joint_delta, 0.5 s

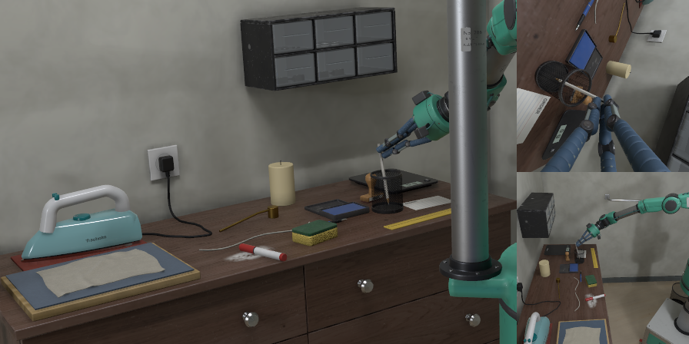R joints -16 20 80 19 72 47 -67, 902 460 155, 28 80 -54, -67 56 49, 8. Torso joints 165. Camera -1256 156 631, 93 28 -23, 27 -96 -7

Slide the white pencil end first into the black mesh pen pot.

R501503511489502500497515
